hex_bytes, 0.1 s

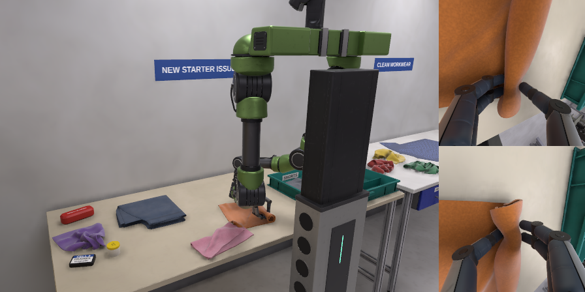R 173 778 1624, 47 84 28, 72 -55 43, 25, tips 0 -21 145, 12 21 146, -12 20 146. L 234 778 1460, 42 87 25, 75 -49 45, 22, tips 0 20 145, 12 -19 146, -12 -19 146. Base. Camera 815, 0 28 96, 100 0 0

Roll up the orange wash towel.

8027D37E984181180EB6A80081A7FD8007E68028007E58028047CF7E68447F3813BF58007D57F880082A7F680081D7FA800800800
